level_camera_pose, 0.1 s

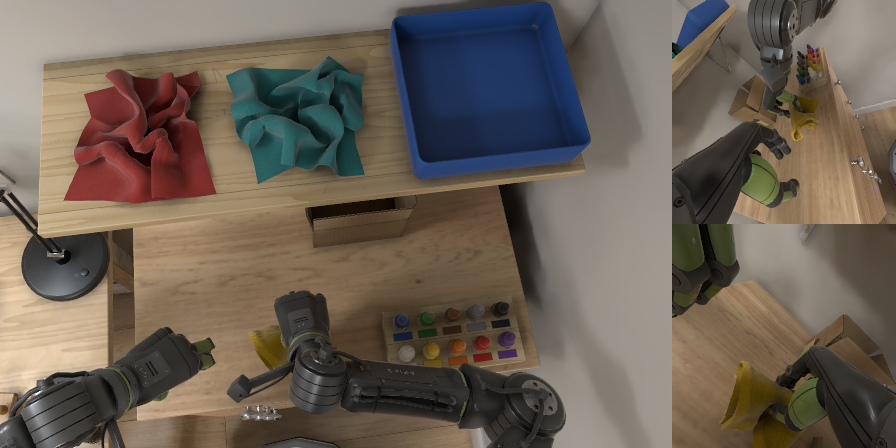R -56 957 147, 0 100 1, -27 -1 96, 13, tips 15 21 125, 24 48 125, 7 49 126, -10 43 56, -22 42 51. L -209 877 70, -4 100 8, -81 1 -58, 37, tips 15 -21 124, 23 -72 125, 7 -73 125, -10 -40 66, -22 -39 60. Base. Camera 1044, 1 95 32, 100 -1 0
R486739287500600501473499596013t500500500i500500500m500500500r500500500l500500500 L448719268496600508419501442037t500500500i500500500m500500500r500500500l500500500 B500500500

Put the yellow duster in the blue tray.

R486738287500600501473499596000t503535489i494484493m497485491l501499501 L448719268496600508419501441037i500499500l501500500
